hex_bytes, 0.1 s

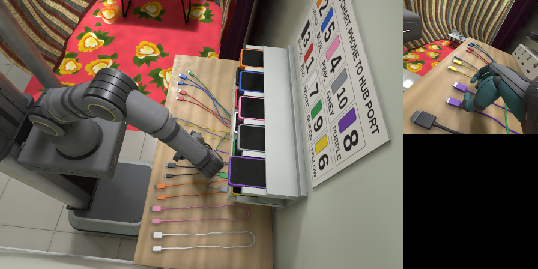R -19 803 372, -41 90 11, 21 -3 98, 15, tips 11 20 92, 14 58 92, 5 36 62. Base. Camera 832, 4 89 46, 100 -4 0

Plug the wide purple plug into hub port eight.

800800800800800800D38800800800800800800800800800800800800
